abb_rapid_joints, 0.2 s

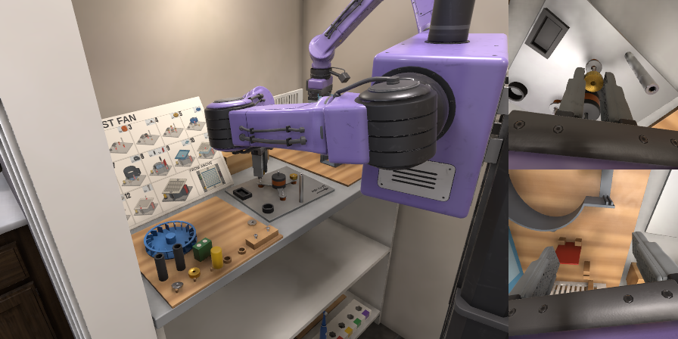R joints 161 24 -9 117 -16 -50 19, 432 -363 171, 0 0 -100, 0 100 0, 94. L joints 81 2 85 71 -66 -99 -70, 496 -76 65, 0 0 -100, 17 -99 0, 24. Torso joints 804. Base. Camera -16 702 522, 51 -74 -44, -84 -55 -5
T_ROB_R: MoveAbsJ [160.9,24.4,-8.8,116.9,-16.5,-49.9,18.6], vmax, fine, tool0;
T_ROB_R: g_MoveTo 94.0;
T_ROB_L: MoveAbsJ [81.5,1.8,84.6,71.2,-66.2,-98.6,-69.6], vmax, fine, tool0;
T_ROB_L: g_MoveTo 23.5;
Set_torso [803.6];
Set_base [0.0,0.0,0.0];

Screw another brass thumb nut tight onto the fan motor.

T_ROB_R: MoveAbsJ [161.0,24.5,-8.8,116.9,-16.5,-49.9,18.5], vmax, fine, tool0;
T_ROB_L: MoveAbsJ [81.2,1.4,84.4,70.6,-66.7,-98.0,-69.7], vmax, fine, tool0;
T_ROB_L: g_MoveTo 0.0;
